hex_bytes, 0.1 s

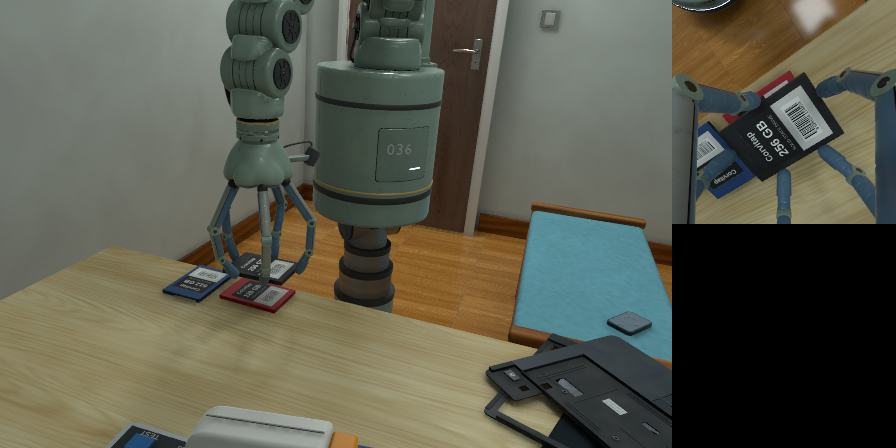R -101 366 726, 0 100 0, -35 0 -94, 73, tips 0 -46 192, 56 -18 191, 24 33 191, -24 33 192, -53 -17 192. Camera 429, 2 37 93, 100 -4 0

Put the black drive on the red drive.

7D47FA819803801815AEF800800800800800800800800800800800800800800800
